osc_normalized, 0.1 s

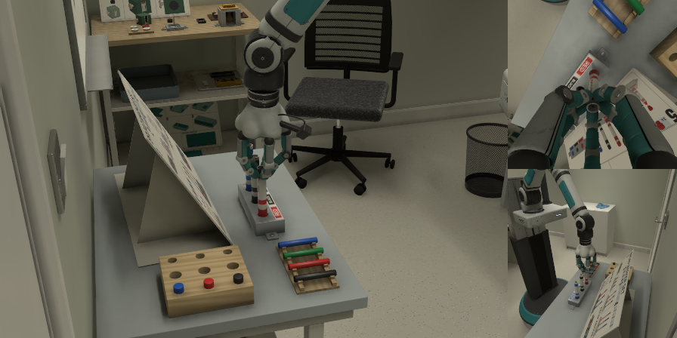R 618 -57 136, 5 -7 -100, 100 5 5, 13, tips 0 -14 146, 14 -5 146, 10 12 147, -8 11 147, -12 -4 147. Base. Camera 490 1110 714, 11 -89 -44, -99 -11 -3

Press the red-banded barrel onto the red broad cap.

[-0.003, 0.001, -0.007, 0.000, 0.000, 0.000, 1.00, 0.000, 0.000, 0.000, 0.000, 0.000, 0.000, 0.000, 0.000, 0.000, 0.000, 0.000, 0.000, 0.000, 0.000, 0.000, 0.000, 0.000, 0.000]
